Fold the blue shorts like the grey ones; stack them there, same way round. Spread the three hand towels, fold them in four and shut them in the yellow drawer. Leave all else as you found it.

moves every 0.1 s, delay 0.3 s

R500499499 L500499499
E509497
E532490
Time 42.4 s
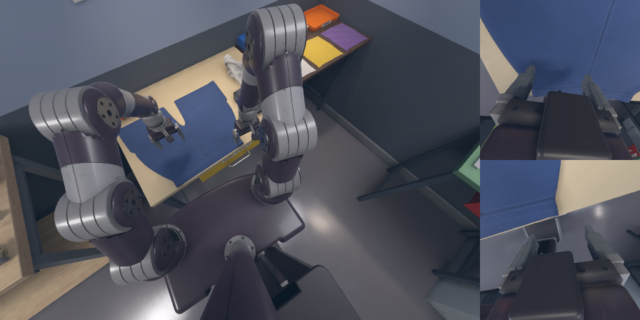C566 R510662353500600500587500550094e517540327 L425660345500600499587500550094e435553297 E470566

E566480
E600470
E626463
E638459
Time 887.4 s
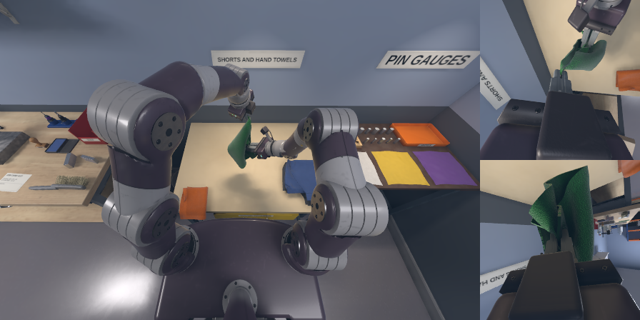C556 R512653376432556548445506416010e551560315 L508606378515589544454545423002e470534294 E500556

L500496499
R499499499 L499496499
L499496499
L499496498
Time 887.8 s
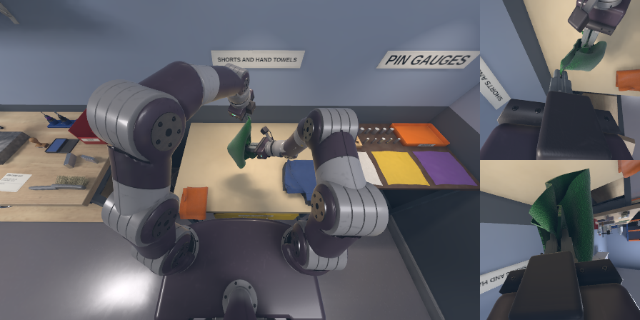C556 R512653376432556548445506416010e551560315 L508606378515589544454545423002e470534293 E500556

L500496498
L500496498
L500496499
L500496499
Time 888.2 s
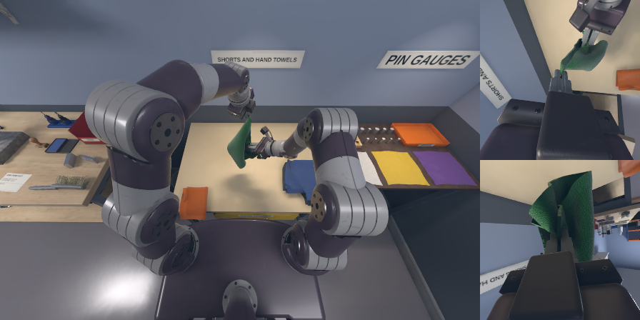C556 R512653376432556548445506416010e551560315 L508605378515589544454545423002e469534293 E500556

L499496499
hold
L499496498
L500496498
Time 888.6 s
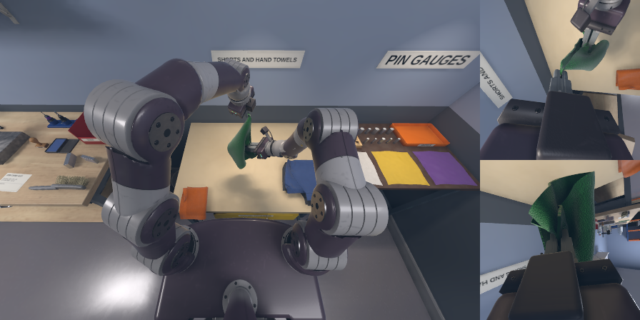C556 R512653376432556548445506416010e551560315 L508603378515589544454545423002e469534293 E500556

L500496499
L500496499
L499496499
L500496499
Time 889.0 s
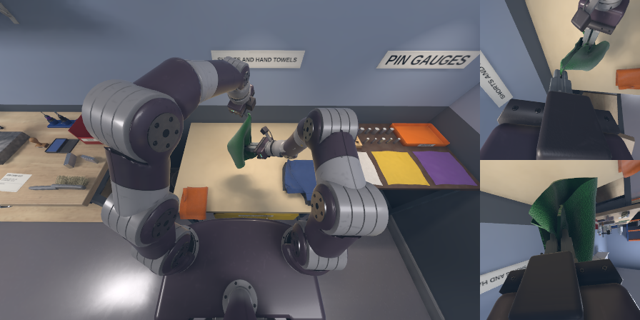C556 R512653376432556548445506416010e551560315 L508602378515589544454545423002e469534293 E500556

L500496499
L500496498
L499496498
L499496498
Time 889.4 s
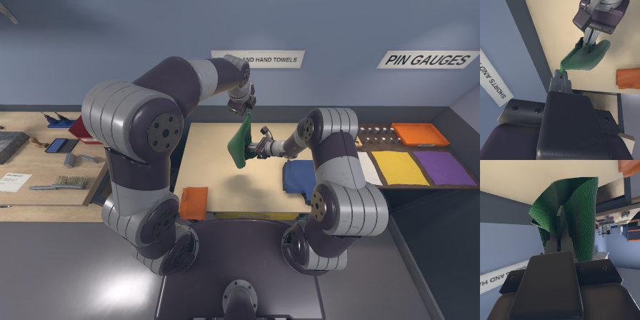C556 R512653376432556548445506416010e551560315 L508601378515589544454545423002e469534293 E500556

L499495499
L500495499
hold
hold
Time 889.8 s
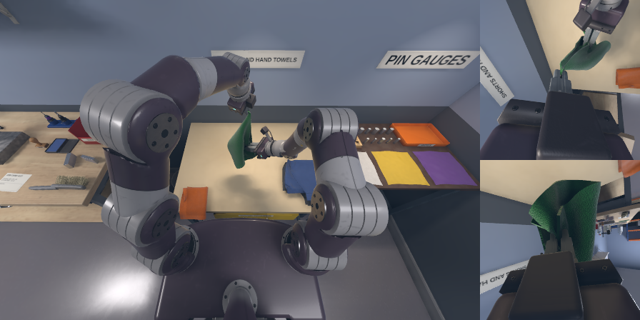C556 R512653376432556548445506416010e551560315 L508600378515589544454545423002e469534292 E500556

hold
hold
hold
R499500499500500500512
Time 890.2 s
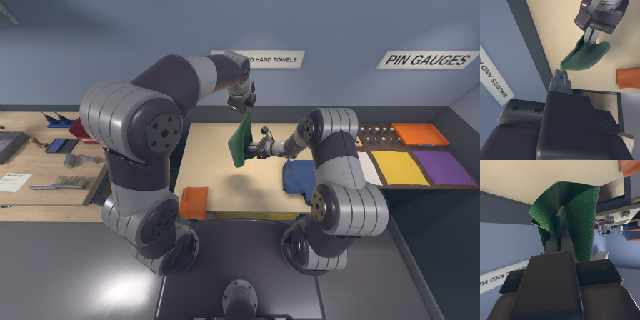C556 R512653376432556548445506416010e551560315 L508599378515589544454545423002e469533292 E500556

hold
hold
hold
R500499499500500500508
hold
